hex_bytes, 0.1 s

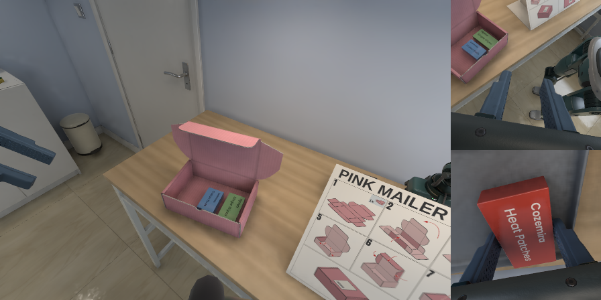R 588 557 395, 13 95 28, -90 0 44, 62. L -261 201 204, 74 67 5, 7 0 -100, 36. Base. Head -4 40. Camera 578, 0 64 77, 100 0 0

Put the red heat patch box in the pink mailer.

80080080080080080080B800800800800800800AC7800800800800800
